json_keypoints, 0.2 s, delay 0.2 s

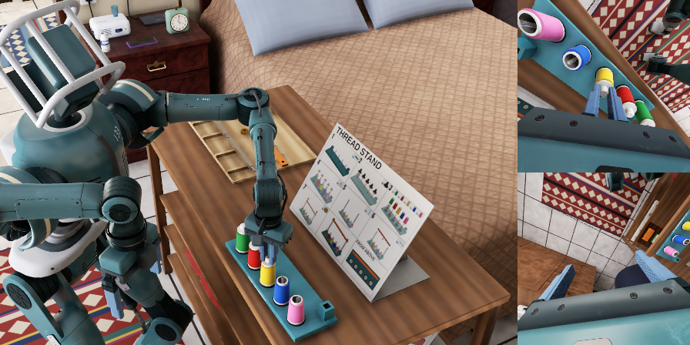R 413 -290 370, 0 0 -100, 0 100 0, 110. L 484 128 107, 1 1 -100, -100 10 -1, 15. Base. Camera 953 -899 1220, -35 72 -60, 90 43 0
{"right": {"points": [412.7, -290.5, 490.1, 412.9, -355.5, 370.1, 412.9, -225.5, 370.1]}, "left": {"points": [483.5, 126.4, 227.2, 466.9, 129.6, 107.1, 501.6, 126.2, 107.3]}, "base": [0.0, 0.0, 0.000]}

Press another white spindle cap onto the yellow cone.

{"right": {"points": [414.3, -290.5, 489.1, 414.3, -355.5, 369.1, 414.3, -225.5, 369.1]}, "left": {"points": [483.6, 126.3, 207.2, 473.4, 129.0, 87.2, 493.3, 127.1, 87.1]}}
